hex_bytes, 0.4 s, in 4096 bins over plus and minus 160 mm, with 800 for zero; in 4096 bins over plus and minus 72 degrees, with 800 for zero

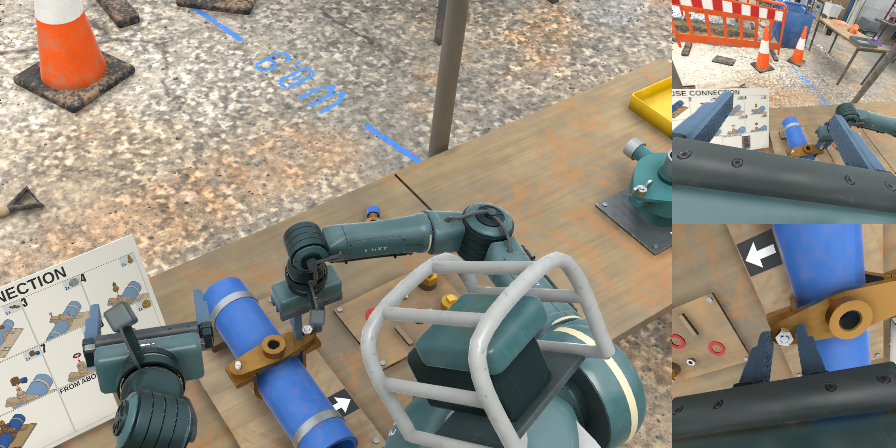R -30 1179 904, 0 100 0, -90 0 -44, 27. L -211 792 634, -21 29 93, 98 1 22, 110. Base. Camera 1327, 1 71 70, 100 -2 0

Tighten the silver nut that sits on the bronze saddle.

8008008007FD8019F5E3B800800800800800800000800800800
